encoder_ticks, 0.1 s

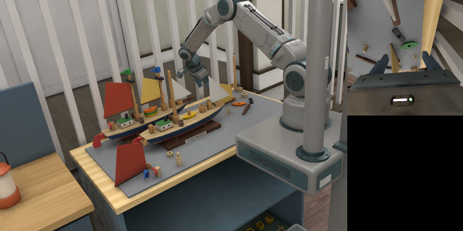R joints 1 52 5 79 -33 53 -61, 677 -61 115, 3 -37 -93, 99 -9 7, 87. Torso joints 569. Base. Camera -566 868 703, 78 -46 -42, -55 -82 -13
2056,2639,2101,2951,1673,2646,1354,87,569,0,0,2048

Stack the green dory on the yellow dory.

2079,2699,2102,2894,1643,2648,1272,87,569,0,0,2048
